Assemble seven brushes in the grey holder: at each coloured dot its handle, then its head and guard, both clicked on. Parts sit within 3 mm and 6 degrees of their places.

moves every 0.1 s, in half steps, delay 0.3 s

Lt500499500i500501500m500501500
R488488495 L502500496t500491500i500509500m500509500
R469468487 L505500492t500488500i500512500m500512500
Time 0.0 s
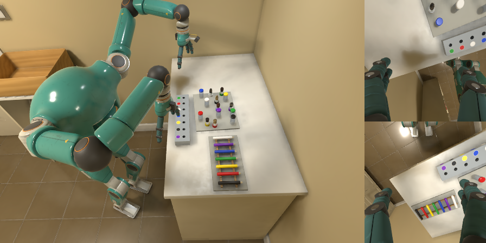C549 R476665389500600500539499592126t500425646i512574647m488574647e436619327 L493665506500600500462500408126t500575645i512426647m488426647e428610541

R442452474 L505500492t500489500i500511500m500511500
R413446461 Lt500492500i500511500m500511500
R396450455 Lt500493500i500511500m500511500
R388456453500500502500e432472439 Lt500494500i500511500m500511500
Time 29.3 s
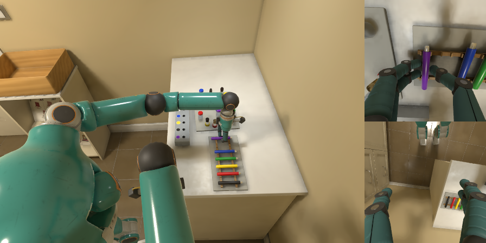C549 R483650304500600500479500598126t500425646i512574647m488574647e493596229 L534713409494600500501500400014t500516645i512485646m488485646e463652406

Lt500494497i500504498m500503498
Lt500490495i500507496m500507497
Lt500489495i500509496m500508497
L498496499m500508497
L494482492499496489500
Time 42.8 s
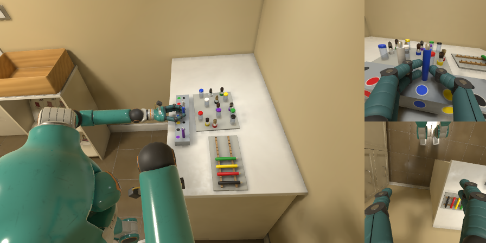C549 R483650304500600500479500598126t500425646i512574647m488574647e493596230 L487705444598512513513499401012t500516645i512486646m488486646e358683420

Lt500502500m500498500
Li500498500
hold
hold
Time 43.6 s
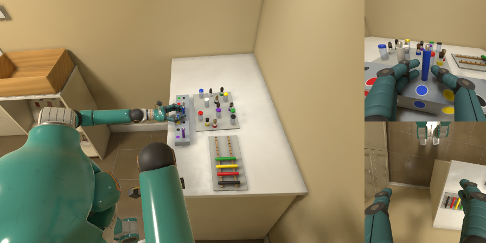C549 R483650304500600500479500598126t500425646i512574647m488574647e493596229 L487705444598512513513499401021t500520645i512481646m488481646e358683420

L460432476494502508500
L495428459487504515500e483456523
L542436438479504524500e535474543
L572448425474504530500e581494553
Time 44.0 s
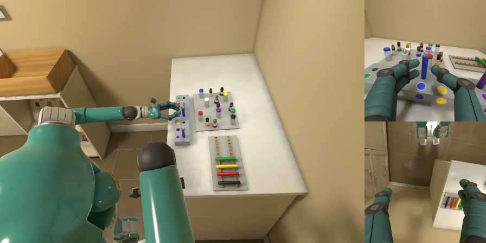C549 R483650304500600500479500598126t500425646i512574647m488574647e493596230 L480698441598514512513497401021t500520645i512481646m488481646e352679419

L581464420470502535500e611500558
L583470418469500537500
L580476418470498538500
L579486420472496542500
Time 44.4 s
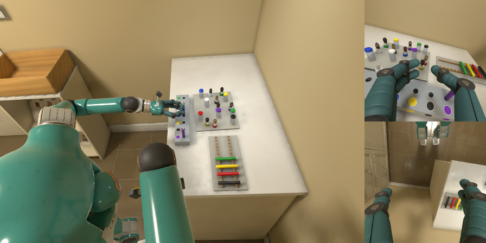C549 R483650304500600500480500598126t500425646i512574647m488574647e493596230 L489686427594534506512484402021t500520645i512481646m488481646e357673427

L578494424472494545500e674494508
L575500427475496547500e677500483
L576510426480502554500e676488466
L575518427488510558500
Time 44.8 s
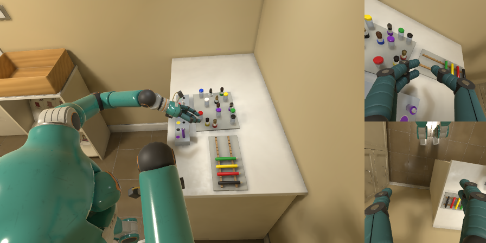C549 R483650304500600500479500598126t500425646i512574647m488574647e493596230 L506682410580560498522468408021t500520645i512481646m488481646e389673436

L570524433495520559500
L560534441502530559500e641442442
L556534450510536556500
L548536459517538548500
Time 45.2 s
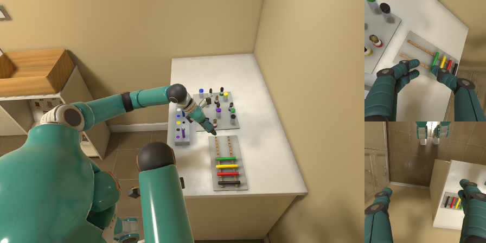C549 R483650304500600500479500598126t500425646i512574647m488574647e493596230 L521686395550586488534468412021t500520645i512481646m488481646e426670430

L541538461520538541500
L536540467521536537500
L528540476518530528500
L519540484516522519500
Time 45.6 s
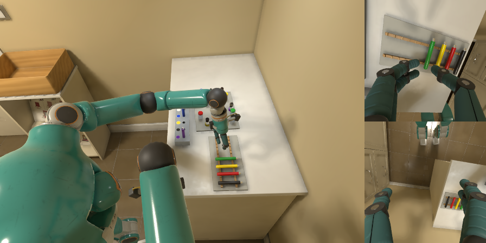C549 R483650304500600500479500598126t500425646i512574647m488574647e493596230 L531695385509599487518485403021t500520645i512481646m488481646e455658414

L509528492511512509500
L504510498
L502500501500500500500
hold
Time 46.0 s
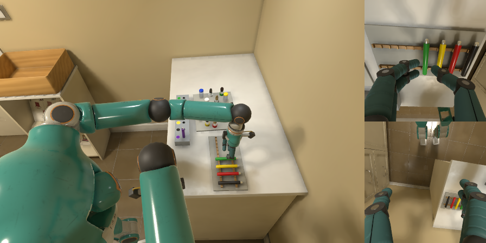C549 R483650303500600500479500598126t500425646i512574647m488574647e493596230 L536703380488599499500499400021t500520645i512481646m488481646e470649395

hold
L500518500501498498500
L499536502
L497544500500498500500
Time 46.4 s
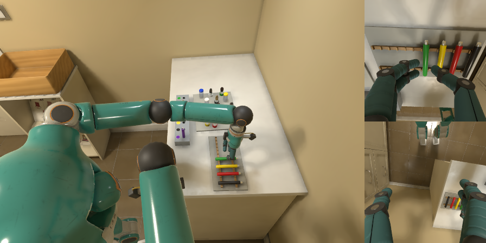C549 R483650304500600500479500598126t500425646i512574647m488574647e493596230 L536703380487599500499500400021t500520645i512481646m488481646e471649392

L500538500
L500528500
L500514500t500497500i500504500m500503500
L500504500t500496500i500505500m500504500
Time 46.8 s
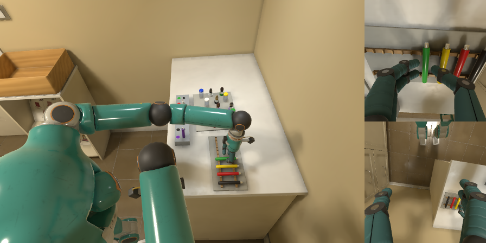C549 R483650304500600500479500598126t500425646i512574647m488574647e493596229 L536709380488599500500500400021t500520645i512481646m488481646e470652391

hold
Lt500496500i500505500m500504500
Lt500496500i500505500m500504500
hold
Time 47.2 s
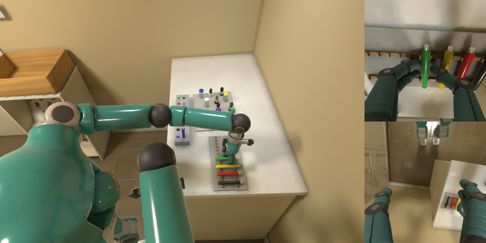C549 R483650304500600500479500598126t500425646i512574647m488574647e493596229 L536713380488599500500500400017t500518645i512484647m488483646e470653390

Lt500499500i500501499m500499500
Lt500496498i500504498m500503499
Lt500491496i500508496m500506497
Lt500489495i500510496m500509497
L500496500
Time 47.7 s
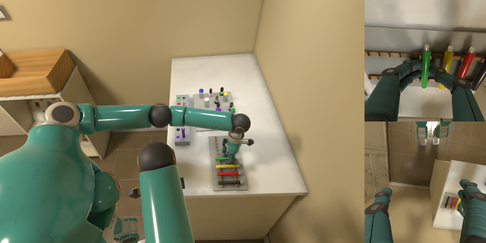C549 R483650304500600500479500598126t500425646i512574647m488574647e493596229 L536713380488599500500500400011t500515646i512487647m488486647e470653390

L498474506500500494500
L496452515499498489500
L490450536497494479500
L483458551495490469500
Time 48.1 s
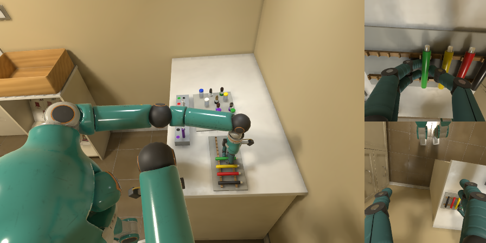C549 R483650304500600500479500598126t500425646i512574647m488574647e493596229 L536713380488599500500500400009t500513645i512488646m488487646e470653391

L478462566494490461500e421522611
L475462576495488454500
L470462585496486449500
L466464592497486448500
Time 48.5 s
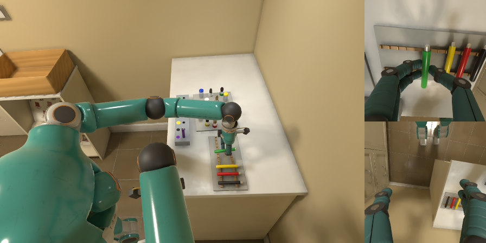C549 R483650303500600500479500598126t500425646i512574647m488574647e493596229 L534703387503600499504498400009t500514645i512488646m488487646e462656406

L464466595500486448500
L460472597502486452500
L457474600506486455500
L454478603508486460500e376492541
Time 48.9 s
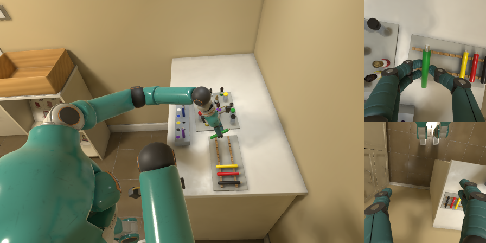C549 R483650304500600500479500598126t500425646i512574647m488574647e493596229 L529695405539592499512494401009t500514645i512488646m488487646e438660428

L449482603510486464500e378488530
L445486605511486465500e381492517
L439490606513488466500
L435500605514490468500
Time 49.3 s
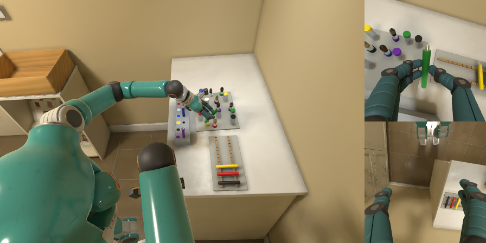C549 R483650304500600500479500598126t500425646i512574647m488574647e493596229 L520688426567574508520493402009t500514645i512488646m488487646e411661440

L433504603514494468500
L431510599516496466500
L430518598515498463500
L430532592514500462500
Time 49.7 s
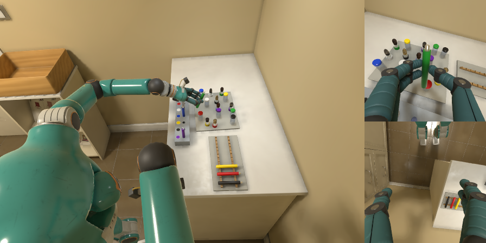C549 R483650304500600500480500598126t500425646i512574647m488574647e493596229 L508685449582553520526496404009t500514645i512488646m488487646e386660442

L437538580511502465500
L458542553508502475500
L477538527504500485500
L492522509502500491500
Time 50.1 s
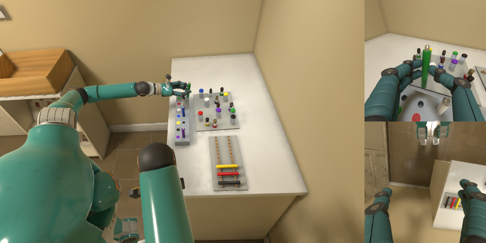C549 R483650304500600500480500598126t500425646i512574647m488574647e493596229 L495687467592531525526499404009t500514645i512488646m488487646e367665436

hold
hold
hold
L500500500
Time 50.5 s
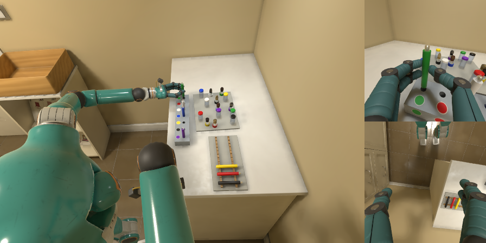C549 R483650304500600500480500598126t500425646i512574647m488574647e493596229 L487695478596513525525500403009t500514645i512488646m488487646e365667434

L502502501
L503508503497500500500
L503512503496500502500
L502518501i500508498m500508497
L502524501
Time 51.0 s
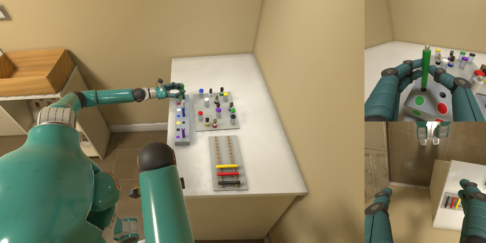C549 R483650304500600500479500598126t500425646i512574647m488574647e493596229 L487695478596513525525500403009t500514645i512488646m488487646e365667434

L500528500
L501526498
L500526500
L500520500
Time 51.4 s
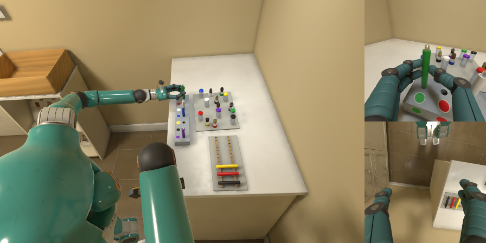C549 R483650304500600500479500598126t500425646i512574647m488574647e493596229 L488698478596514525525498403009t500514645i512488646m488487646e367668434

hold
hold
Lt500491496
Lt500496499i500503499m500503499
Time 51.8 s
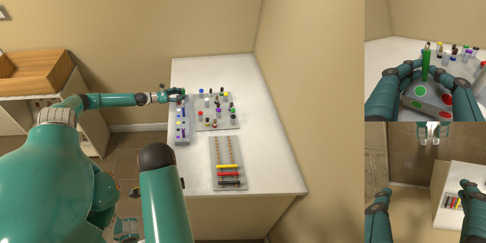C549 R483650304500600500479500598126t500425646i512574647m488574647e493596229 L488704478596514525526498403009t500514645i512488647m488487646e368670434

Lt500501500i500499500m500499500
Lt500502500i500498500m500498500
Lt500503500i500497500m500497500
Lt500504500i500496500m500496500
Lt500503500i500496500m500497500
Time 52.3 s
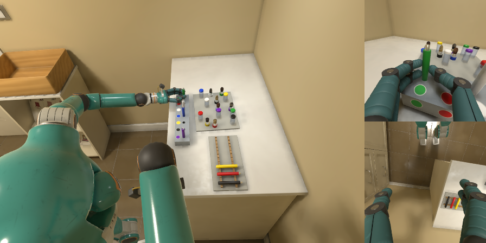C549 R483650304500600500479500598126t500425646i512574647m488574647e493596229 L488704478596514525526498403011t500515645i512487647m488486646e368670434

Li500496500
Lt500501500m500498500
hold
Lt500501500
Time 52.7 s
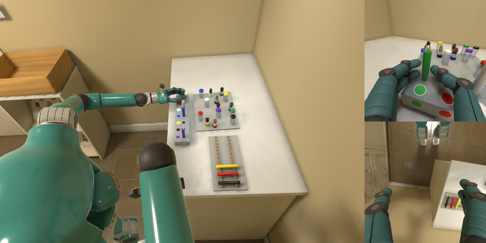C549 R483650304500600500479500598126t500425646i512574647m488574647e493596229 L488704478596514525526498403018t500518645i512483647m488483646e368670434

hold
hold
L500480500
L500450500
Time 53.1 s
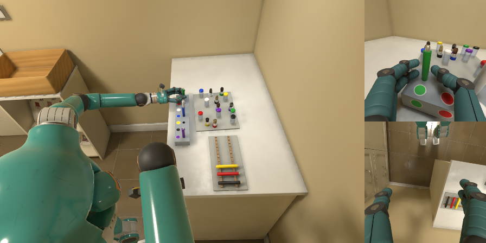C549 R483650304500600500479500598126t500425646i512574647m488574647e493596229 L488704478596514525526498403021t500520645i512481647m488481646e368670434

L500418500
L502394494497500503500
L524410465492500512500
L549448426485498524500e520484514
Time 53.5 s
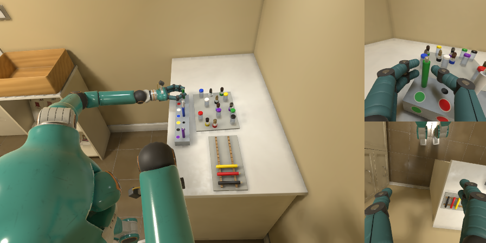C549 R483650304500600500479500598126t500425646i512574647m488574647e493596229 L488697478596514525525498403022t500520645i512481647m488481646e367668434

L563478404481498531500e545496518
L567492399483500535500e568494521
L567502394485502537500e586490523
L564504394489504535500e600484522
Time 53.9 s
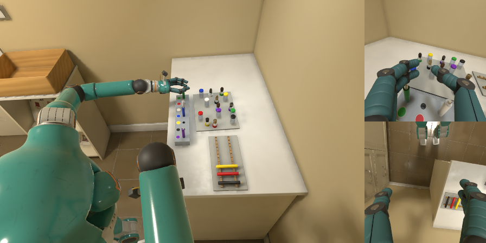C549 R483650304500600500480500598126t500425646i512574647m488574647e493596229 L493683470594525524526495404022t500520645i512481647m488481646e366661438

L561514391492506538500e609486517
L562512390495508537500e623492507
L558512392498508540500e630498492
L555516389501510543500e637504477
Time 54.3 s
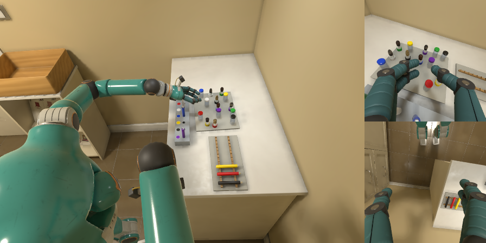C549 R483650304500600500480500598126t500425646i512574647m488574647e493596230 L508684444582554519527491404022t500520645i512481647m488481646e383660442

L552516389503512542500e642504463
L548524388502514544500
L544520390502514544500
L542520392501514545500
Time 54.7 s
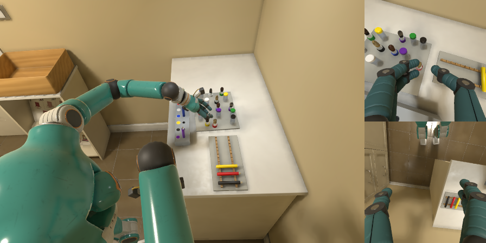C549 R483650304500600500479500598126t500425646i512574647m488574647e493596230 L520688421564576514524498403022t500520645i512481647m488481646e411659441

L538526393498514548500
L537528395496514551500
L532528404494512550500
L527528413492508546500
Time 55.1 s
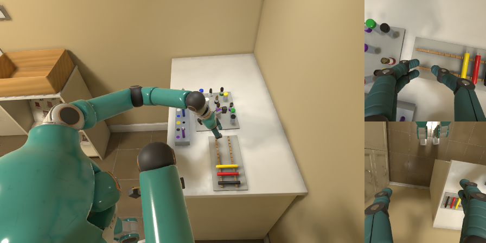C549 R483650304500600500479500598126t500425646i512574647m488574647e493596230 L528693398536593509513505401022t500520645i512481647m488481646e440659427

L524528426493506539500
L518526442494506532500
L511522459496504523500
L506512481
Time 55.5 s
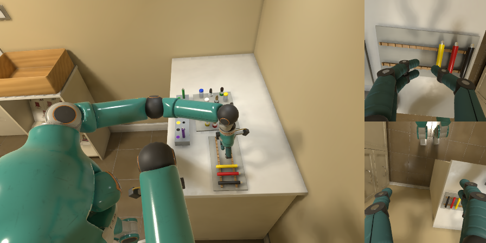C549 R483650304500600500479500598126t500425646i512574647m488574647e493596230 L534699380505600503505503400022t500520645i512481647m488481646e463655404

L503504497500500503500
hold
hold
L499516502
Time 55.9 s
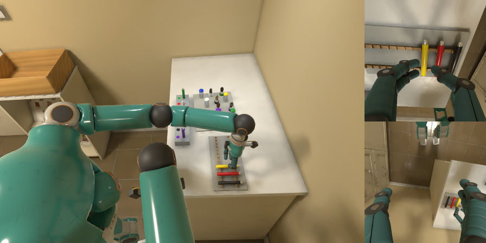C549 R483650303500600500479500598126t500425646i512574647m488574647e493596230 L536703370488599500501500400022t500520645i512481647m488481646e472650388

L497534503501502498500
L497544503
L500538500
L500526500
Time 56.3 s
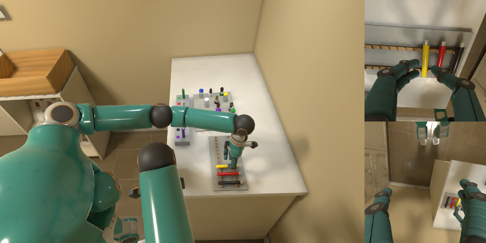C549 R483650303500600500479500598126t500425646i512574647m488574647e493596230 L536706371488599500501500400022t500520645i512481647m488481646e472650388

L500514500t500497500i500505499m500503500
Lt500496500i500506499m500504500
Lm500504500
Lt500496500i500505500m500504500
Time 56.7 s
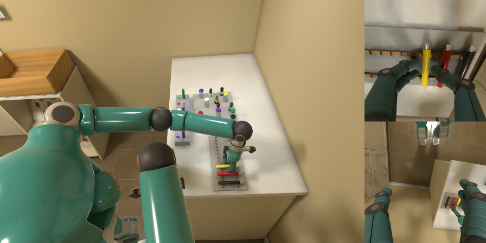C549 R483650304500600500479500598126t500425646i512574647m488574647e493596229 L536713371488599500501500400022t500520645i512481647m488481646e471654387

Lt500496500i500504500m500504500
Lt500496500i500504500m500504500
Lt500499500i500501500m500501500
Lt500495498i500505498m500503499
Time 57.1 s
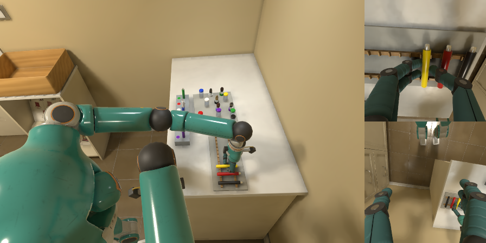C549 R483650304500600500479500598126t500425646i512574647m488574647e493596229 L536713371488599500501500400013t500516645i512486646m488485646e471654387

Lt500490495i500508496m500507497
Lt500489495i500509496m500508497
L500498503498500499500t500489495i500510496m500509496
L491484513496498489500m500509497
L482468527493494478500e456522592
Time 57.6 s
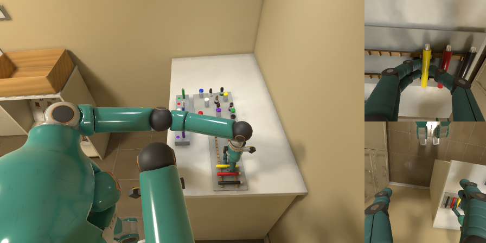C549 R483650304500600500480500598126t500425646i512574647m488574647e493596229 L536713371488599500501500400009t500514645i512488647m488487646e471654387

L472460539490492468500m500508497
L468460544488492461500
L463462550487490457500
L459458554485486450500
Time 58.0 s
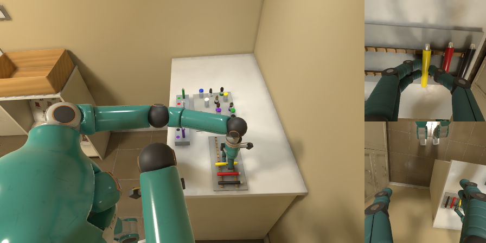C549 R483650303500600500480500598126t500425646i512574647m488574647e493596229 L534709374496600498502498400009t500513645i512488646m488487646e466657397

L455458559484484447500
L450458562484484445500
L450460562487484444500
L447464563493482444500
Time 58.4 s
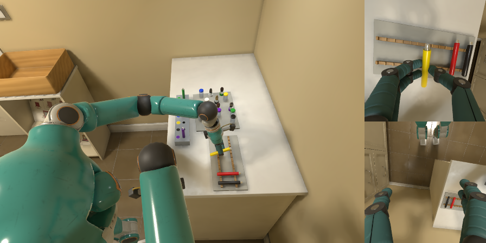C549 R483650304500600500480500598126t500425646i512574647m488574647e493596229 L527701384529595491508488401009t500513645i512488646m488487646e446664420

L444466566495482444500
L442466569501484446500
L438468573507486448500
L434472578515488452500e357522481
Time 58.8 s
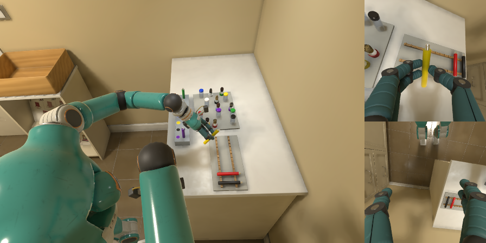C549 R483650304500600500479500598126t500425646i512574647m488574647e493596229 L518692396562577489512477404009t500513645i512488646m488487646e415670434

L430480580523488457500e363520467
L431490578528490464500
L434508575530494468500
L439540569530496473500
